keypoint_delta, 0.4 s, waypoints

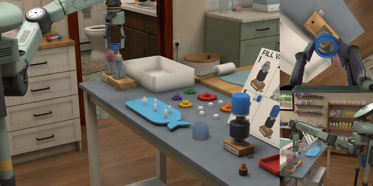R -127 442 2108, 0 100 0, -96 0 29, 56. Base. Camera 642, -1 31 95, 100 3 0

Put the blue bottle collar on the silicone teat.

R512540504498501512502500490 B500500500
